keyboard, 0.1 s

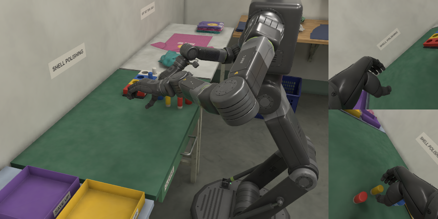R 12 699 1377, -6 100 -3, -90 -7 -42, 42, tips 15 18 124, 21 75 126, 4 75 126, -12 76 122, -27 78 110. L -96 571 1068, -42 87 26, 74 49 -46, 51, tips 15 -14 124, 21 -80 126, 4 -79 126, -12 -80 121, -28 -82 109. Base. Camera 1553, -1 50 87, 100 1 0

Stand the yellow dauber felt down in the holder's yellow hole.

R> f6 L> x1
